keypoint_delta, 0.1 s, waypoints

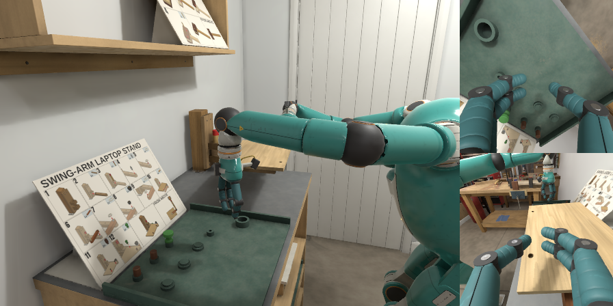R 214 273 1185, -28 26 -93, -96 0 29, 13, tips 0 -16 145, 12 15 146, -12 15 147. L -8 371 718, 0 100 -1, 34 -1 -94, 32, tips 0 27 145, 12 -22 146, -12 -22 146. Base. Camera 510, -1 29 96, 100 3 0

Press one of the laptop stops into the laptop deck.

R503504509506501499498501501t500501500i500501500m500500500 L491540431513499501489500499t500499500i500497500m500498500 B500500500
